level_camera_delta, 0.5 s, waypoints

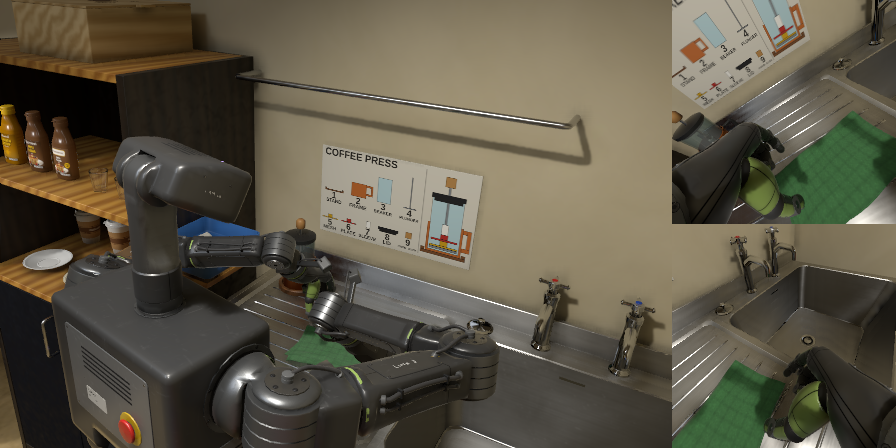R 113 753 1028, -2 81 59, 95 20 -24, 42, tips 15 7 125, 15 86 125, 7 43 75, -10 40 66, -21 39 59. L -1 727 1165, 15 99 -5, -52 4 -85, 43, tips 15 -7 124, 15 -86 125, 7 -44 74, -10 -40 66, -21 -39 60. Base. Camera 832, 2 40 92, 100 -4 0

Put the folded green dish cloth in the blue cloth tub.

R472506505504508486501t500500500i500500500m500500500r500500500l500500500 L538505508502565510499t500500500i500500500m500501499r500500500l500500500 B500500500
